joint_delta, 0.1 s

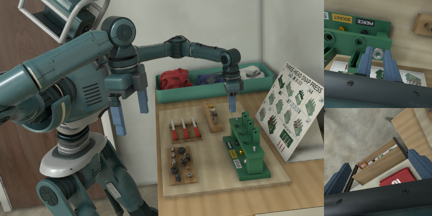R joints 129 57 -100 108 -63 105 -127, 383 -260 410, 0 0 -100, 0 100 0, 110. L joints 81 60 -84 92 86 -88 52, 485 347 177, 0 -1 -100, -35 94 -1, 21. Torso joints 424. Base. Camera 763 -889 735, -40 83 -39, 92 38 -12

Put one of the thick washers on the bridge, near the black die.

R501499501498501502500500 L499496485462497516503497 T498 B500500500
